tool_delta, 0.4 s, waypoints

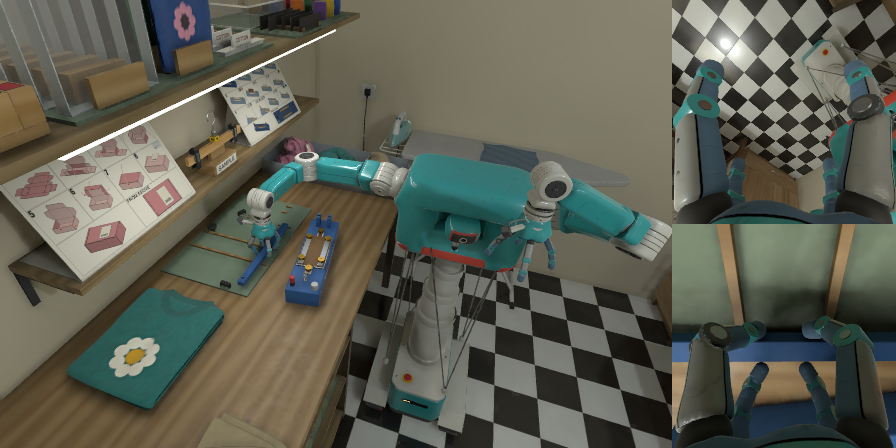R -222 911 1101, 0 100 2, 89 -1 45, 49, tips 0 -31 123, 31 0 123, 0 31 123, -32 0 123. L 473 609 731, 0 100 -1, -95 0 32, 126, tips 0 73 123, 73 0 123, 0 -73 123, -73 0 123. Base. Camera 1773, 2 58 81, 100 -4 0

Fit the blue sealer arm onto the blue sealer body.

R500500505501500500492t500504500i495500500m500495500r505500500 L500500500 B500500500
